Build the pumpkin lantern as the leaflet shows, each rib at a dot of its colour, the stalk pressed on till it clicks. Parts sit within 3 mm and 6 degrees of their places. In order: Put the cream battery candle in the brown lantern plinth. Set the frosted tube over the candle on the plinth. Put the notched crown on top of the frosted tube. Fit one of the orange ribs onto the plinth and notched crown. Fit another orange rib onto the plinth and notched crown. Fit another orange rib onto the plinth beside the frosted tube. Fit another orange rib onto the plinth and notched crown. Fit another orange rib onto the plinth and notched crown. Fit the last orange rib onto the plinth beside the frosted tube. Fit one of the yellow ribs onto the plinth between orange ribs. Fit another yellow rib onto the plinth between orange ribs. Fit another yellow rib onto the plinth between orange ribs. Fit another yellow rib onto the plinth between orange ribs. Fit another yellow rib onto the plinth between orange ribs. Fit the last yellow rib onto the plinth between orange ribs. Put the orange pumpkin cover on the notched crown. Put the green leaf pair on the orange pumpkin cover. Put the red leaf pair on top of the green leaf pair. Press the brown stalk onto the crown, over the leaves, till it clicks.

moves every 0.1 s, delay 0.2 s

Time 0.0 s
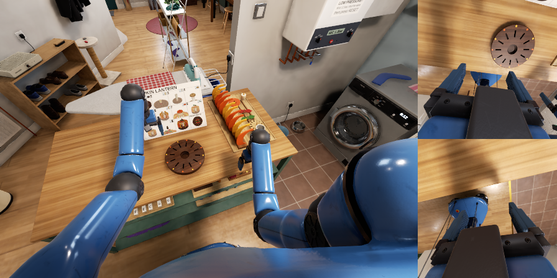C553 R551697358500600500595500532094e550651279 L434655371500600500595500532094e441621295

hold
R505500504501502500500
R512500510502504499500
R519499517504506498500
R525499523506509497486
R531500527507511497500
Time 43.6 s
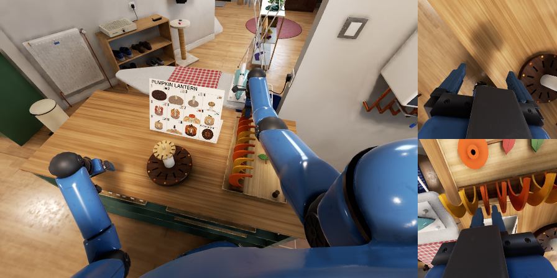C552 R551671420500600500480500402022e550605340 L388664327481593532586500551094e434649248

R500504500
hold
hold
hold
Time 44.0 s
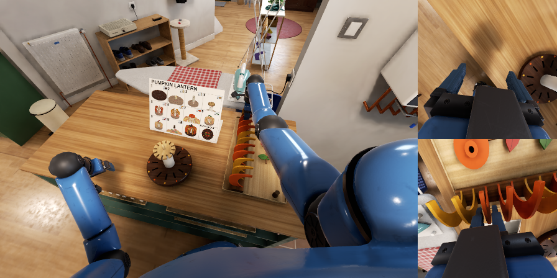C553 R551676420500600501480501402022e550605340 L388664327481593532586500551094e434649248

hold
R500499500
R500496500
R500492499
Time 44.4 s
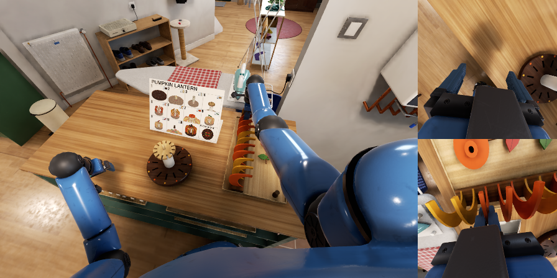C553 R551676420500600501480501402009e550605340 L388664327481593532586500551094e434649248

R500488499
R500485500
R500481500
R498479499500499500500
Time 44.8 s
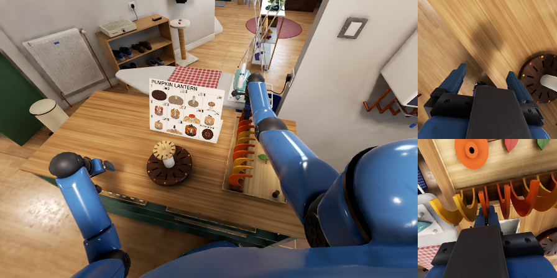C553 R551672420500600501480501402009e550607339 L388664327481593532586500551094e434649248

R488477497504494502500
R477474493508487503500
R468474486511483503500
R461476479512480503500
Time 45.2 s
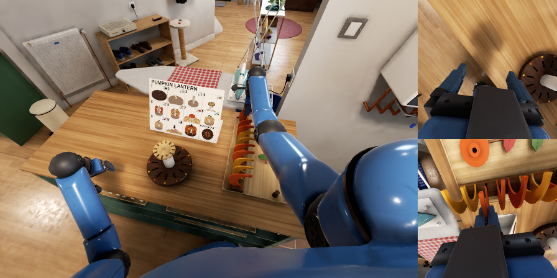C553 R547662419498600505486505401009e548614335 L388664327481593532586500551094e434649248

R458480470512479502500
R457484463510479501500
R456490457508481500500
R455496455507482499500
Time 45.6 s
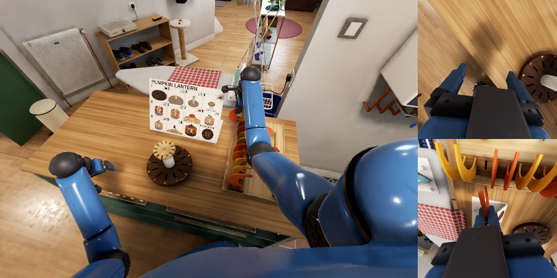C553 R530652408490597522515523404009e543630321 L388664327481593532586500551094e434649248

R453501453506483499500
R453505452504485500500
R453507453503487501500
R452509454502487501500
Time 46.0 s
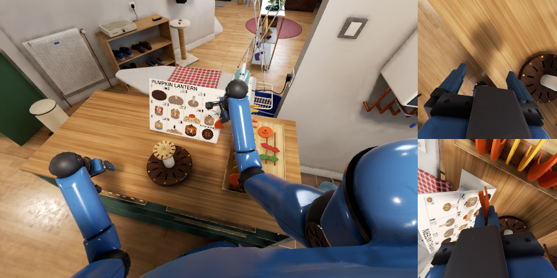C553 R511651387484594529540533414009e537641304 L388664327481593532586500551094e434649248

R452510454501488500500
R451511454499489499500
R450511456498489499500
R449511457497490499500
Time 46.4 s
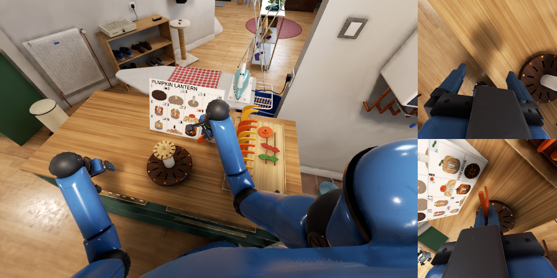C553 R490654366479594528555535424009e532646291 L388664327481593532586500551094e434649248

R448512459496490498500
R447512463495490497500
R446511470495491496500
R447511477494491494500
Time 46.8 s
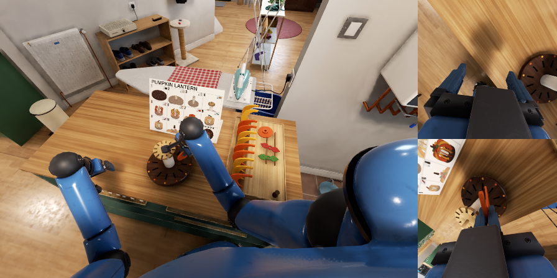C552 R468660347479596520567530432009e525646286 L388664327481593532586500551094e434649248

R450510486493491492500
R455508495493491490500
R465506502493492489500
R475505505493494490500
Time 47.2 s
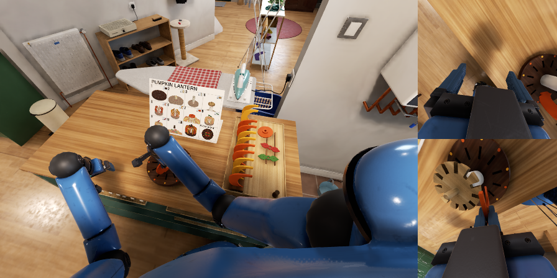C552 R446664339488599509579515440009e509638290 L388664327481593532586500551094e434649248

R487504504495497494500
R496504501498499498500
R501504500
R501503500
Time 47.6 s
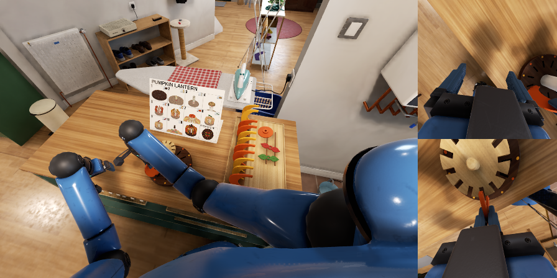C553 R437667339500600500584500446009e500630295 L388664327481593532586500551094e435649248

hold
hold
hold
hold
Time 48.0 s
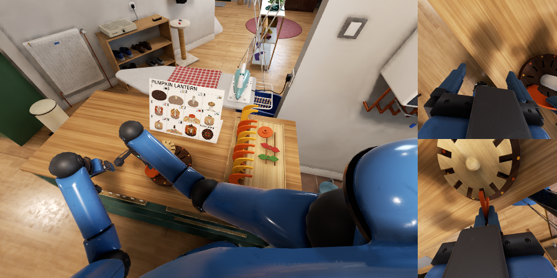C552 R437668340500600500584500446009e500630295 L388664327481593532586500551094e434649248

R501502500500499500500
R502505500
R502506500
R501507500
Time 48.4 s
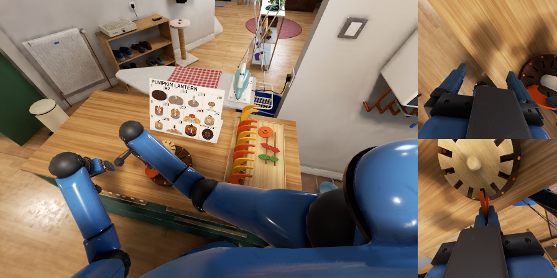C553 R437669340500600500584500446009e500630295 L388664327481593532586500551094e434649248

R500510500
R500513500
R501514500
hold
